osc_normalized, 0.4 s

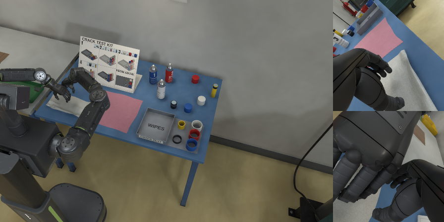R 556 121 92, 0 0 -100, 7 100 0, 48, tips 13 9 104, 18 70 105, 3 70 105, -10 70 102, -23 72 92. L 476 121 91, 0 0 -100, -7 100 0, 48, tips 13 -9 104, 18 -69 105, 3 -70 105, -10 -70 102, -23 -71 92. Base. Camera -410 -730 1356, 62 13 -78, 28 -96 6

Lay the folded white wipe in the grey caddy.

[-0.029, 0.000, -0.148, 0.008, -0.009, -0.014, -0.20, 0.000, 0.000, 0.000, 0.000, 0.000, 0.000, 0.000, 0.000, 0.000, 0.000, 0.000, 0.000, 0.000, 0.000, 0.000, -0.023, 0.006, -0.145, -0.002, 0.001, -0.014, -0.19, 0.000, 0.000, 0.000, 0.000, 0.000, 0.000, 0.000, 0.000, 0.000, 0.000, 0.000, 0.000, 0.000, 0.000, 0.000, 0.000, 0.000, 0.000]
